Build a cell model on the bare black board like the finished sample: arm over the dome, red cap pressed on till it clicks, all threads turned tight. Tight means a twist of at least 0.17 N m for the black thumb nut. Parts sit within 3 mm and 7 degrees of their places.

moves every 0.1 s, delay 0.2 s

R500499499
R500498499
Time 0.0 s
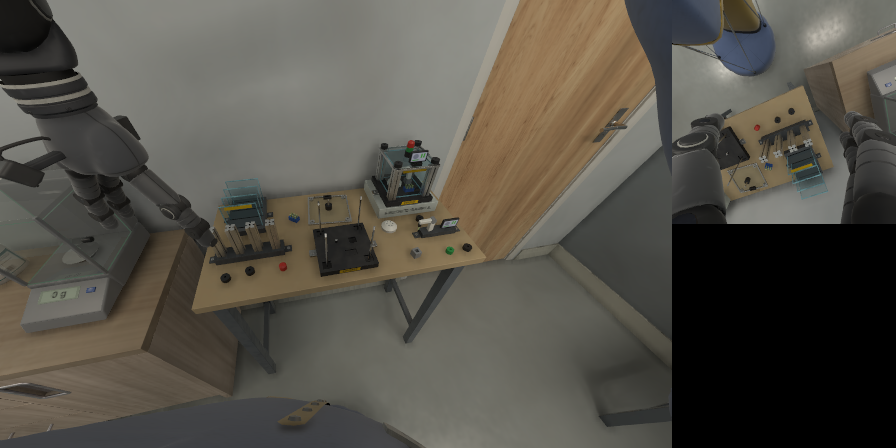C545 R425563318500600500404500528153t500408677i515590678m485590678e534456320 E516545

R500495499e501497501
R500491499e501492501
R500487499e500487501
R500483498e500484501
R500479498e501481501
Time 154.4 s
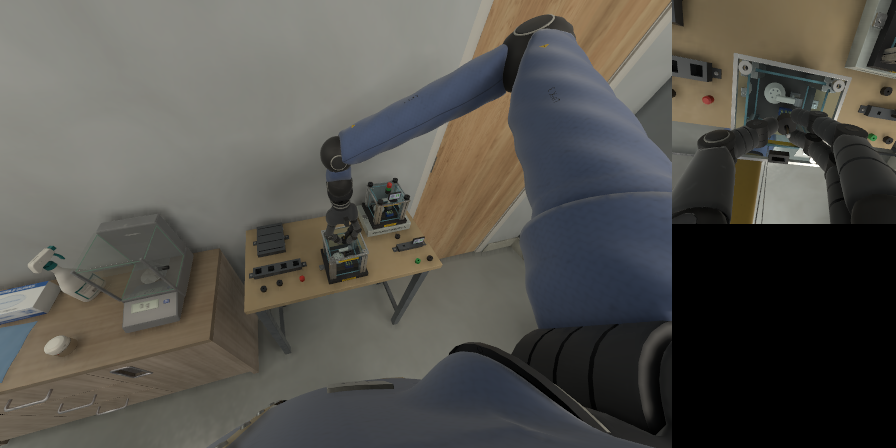C548 R504667386506600503593493536013t500482676i515518678m485517678e591526382 E486548

hold
R499499499
hold
hold
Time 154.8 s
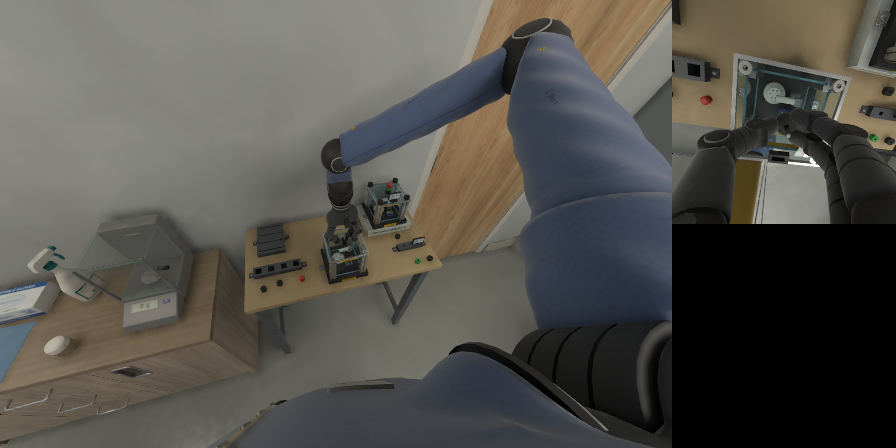C548 R504668386506600503593493536013t500482676i515518678m485517678e591527382 E486548

R499502499
R499506499
R499507499
R499504499
R499501498
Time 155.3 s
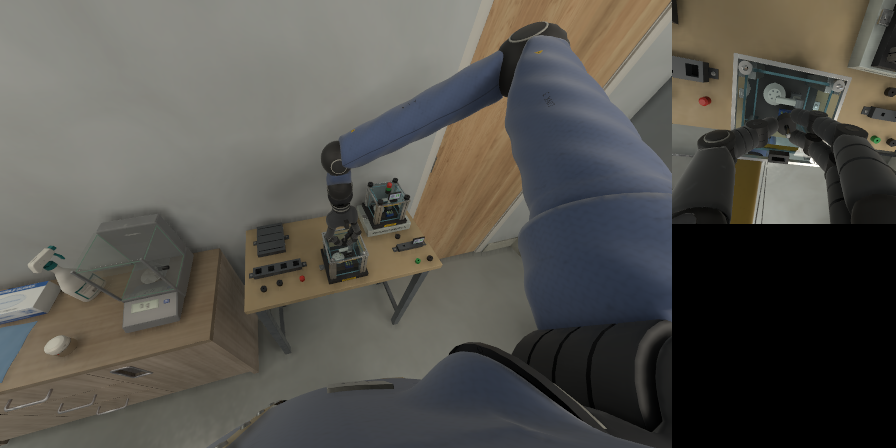C548 R504671386506600503593493536013t500482676i515518678m485517678e591529383 E486548

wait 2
R499500498500500500500t500512496i500490497m500491497
R499499498t500499500i500499500m500499500
Rt500498500i500501500m500501500
R499497498t500498500i500503500m500502500
R499487498t500497500i500504500m500504500
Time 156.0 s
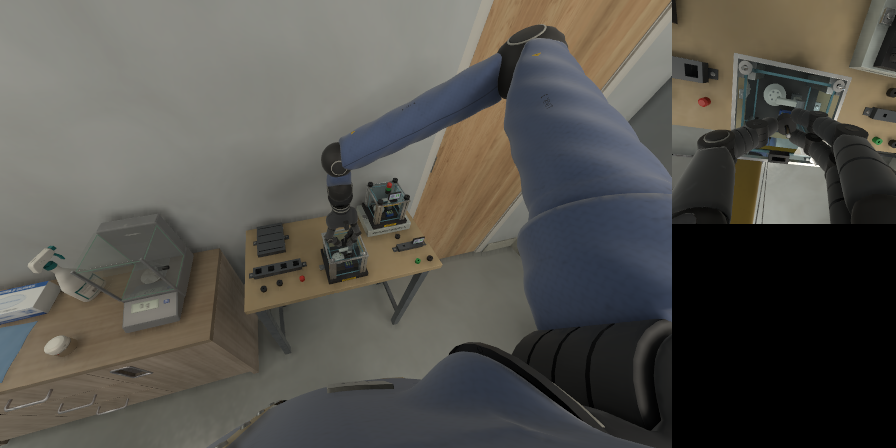C548 R504671386506600503593494536016t500480676i515519678m485518678e591529383 E486548

R497476498t500492500i500508500m500509500
R488471494500498500500t500489500i500511500m500512500
R477474490500497500500i500508500m500509500e483483501
R463486485500495500500
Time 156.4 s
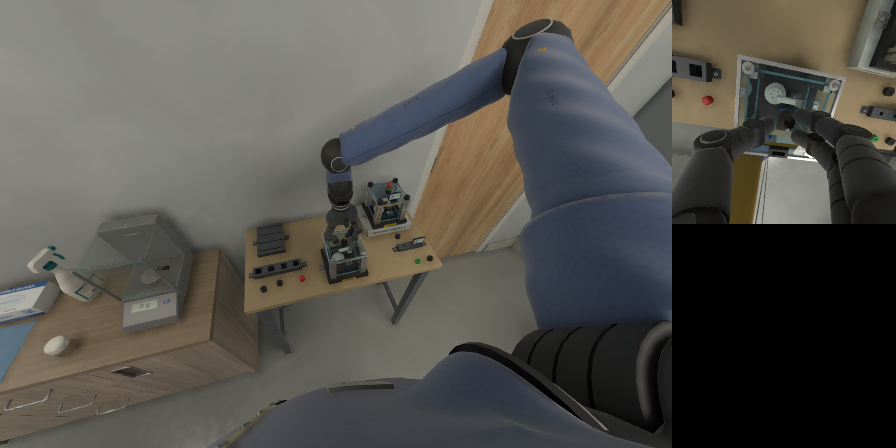C548 R503665385506600503593494536028t500474676i515525678m485524678e591524382 E486548

R452499481500493500500
R448512479500492499500
R449517480500492500500e444514510
R450522480500492500500
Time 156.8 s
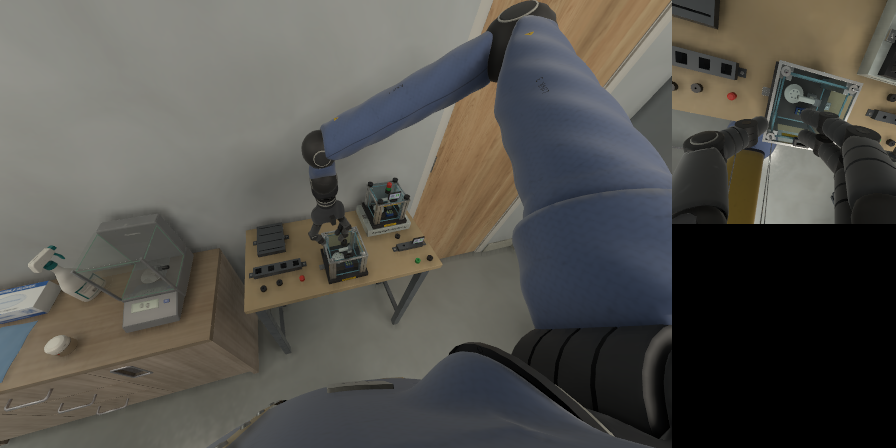C548 R487661379505600504590494544041t500468676i515531678m485531678e572523386 E486548

R452524480500492501500
R454527479500493501500
R455528481501493501500
R455531482501493501500e452527500
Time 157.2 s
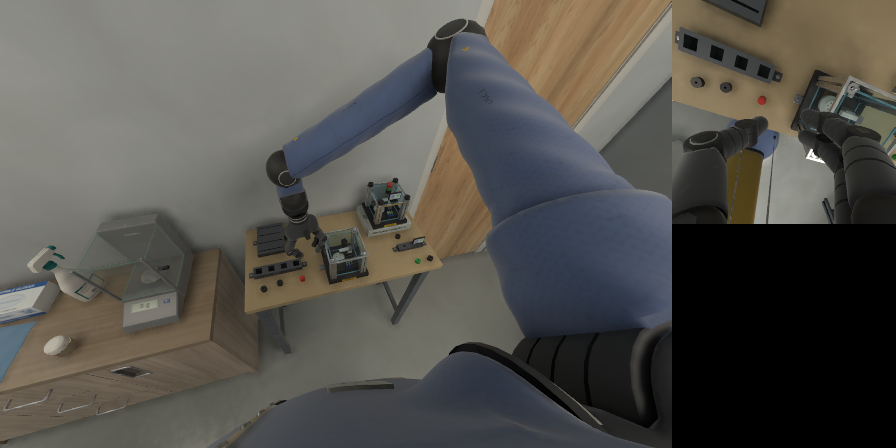C548 R467671371506600504584493554041t500468676i515531678m485531678e550532389 E486548

R457534482501494501500e454528498
R461537484501494501500e458531496
R465539486500494501500e461533494
R476535490500496501500e473530495
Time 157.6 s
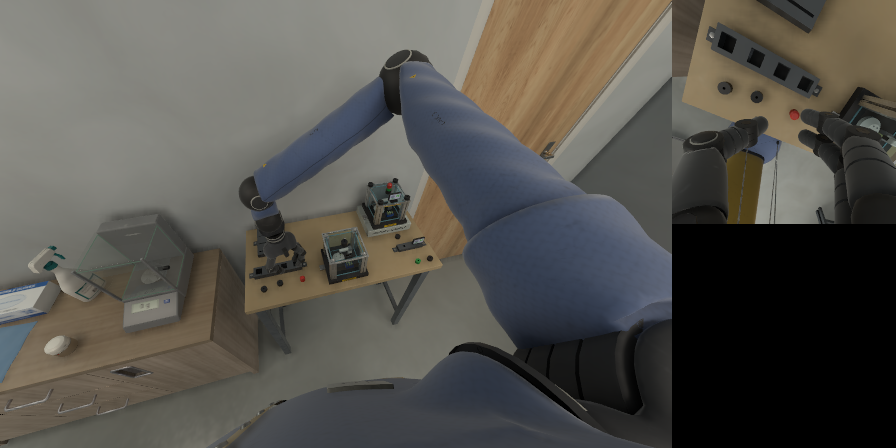C548 R449686364505600505578493562041t500468676i515531678m485531678e528544388 E486548

R488527494
R497515497
R499505498
hold
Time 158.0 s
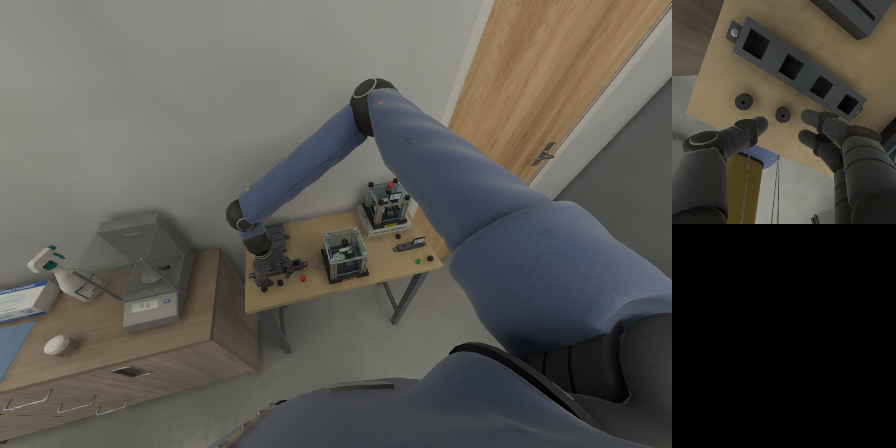C548 R440700361505600505575494565041t500467676i515531678m485531678e521553386 E486548

hold
hold
R499507499t500508500i500491500m500491500
R499515499501500500500t500512500i500487500m500488500
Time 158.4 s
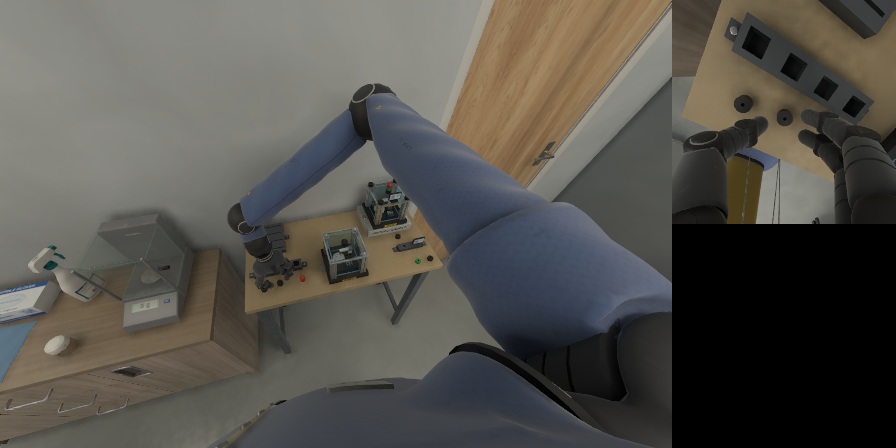C548 R440700361504600505575494565041t500467676i515531678m485531678e520553386 E486548

R499516499t500512500i500487500m500488500
R499510499t500503499i500497499m500497499
R500504499t500511496i500490496m500491497
Rt500501499i500497499m500498499
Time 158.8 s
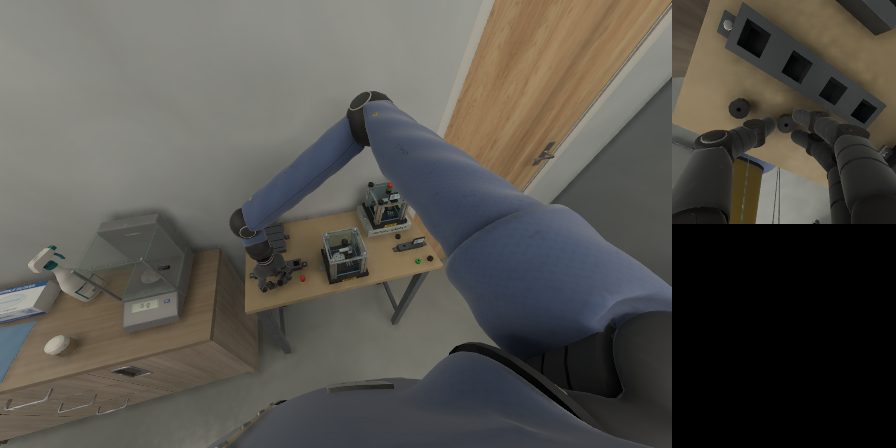C548 R440706361504600505575493565018t500479676i515519678m485520678e519558386 E486548

Rt500510497i500491498m500492498
Rt500519493i500485495m500485495
R499500499t500526488i500480491m500480492
Rt500523489i500481492
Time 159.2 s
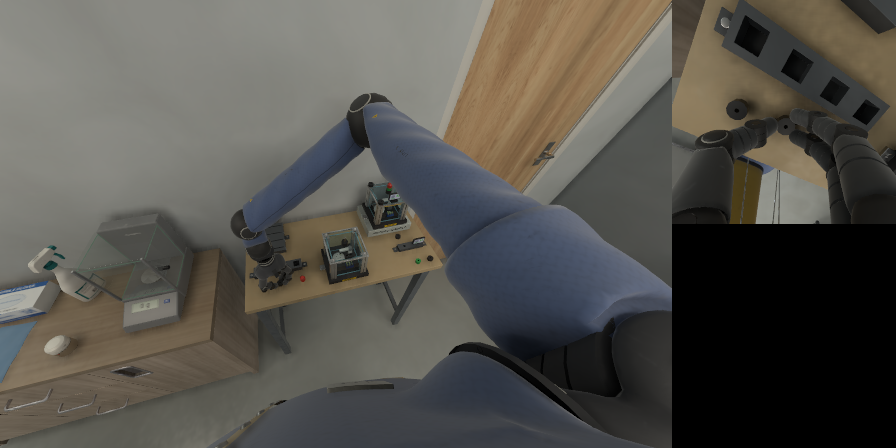C548 R440706361504600506575493565013t500482675i515516678m485517677e519558386 E486548

Rt500521490i500482493m500482493
Rt500519491i500484493m500483493
Rt500519492i500484494m500484494
Rt500518492i500485494
hold
R499497499t500517492m500485494
R499489499t500517493i500486495
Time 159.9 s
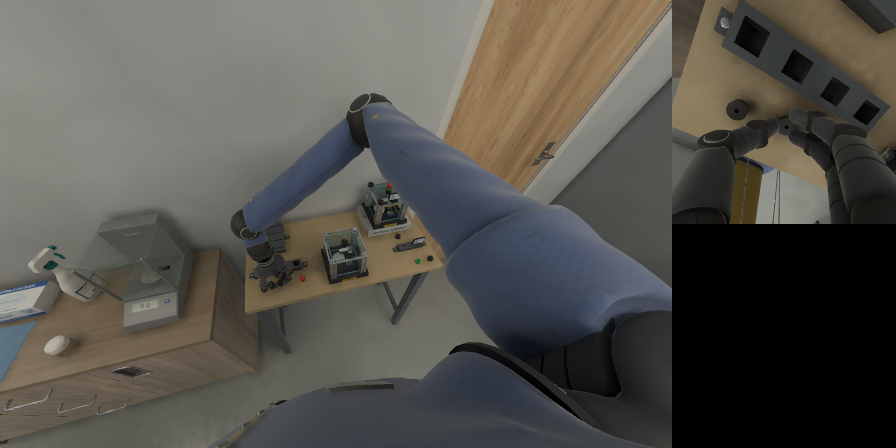C548 R440706361504600506576493565012t500483675i515516677m485517677e519558386 E486548

R501478499500499500500
R506465499500498500500
R512457499500496500500m500486495
R521454501500492499500t500516493i500487495
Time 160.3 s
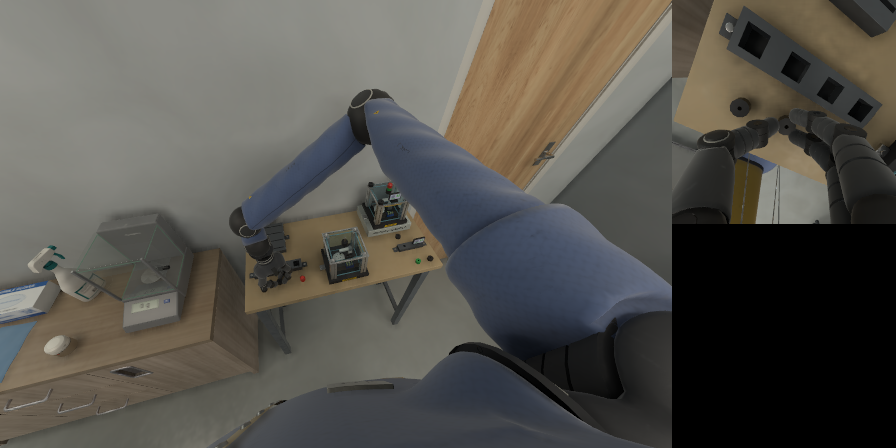C548 R440700361504600506575494566012t500482675i515516678m485517677e522552387 E486548

R529458502500490499500
R534461503500488499500
R537464503500487499500e537465501
R539466503500486499500e542467500
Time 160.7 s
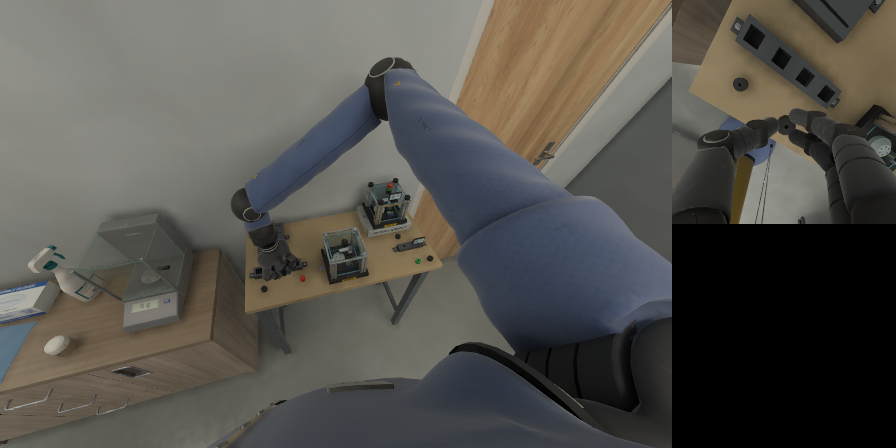C548 R450682362503600507567493574012t500482675i515516678m485517677e534536388 E486548

R541468503500486499500e544469498
R543471503500485499500
R545473504500484499500
R547478504500484499500
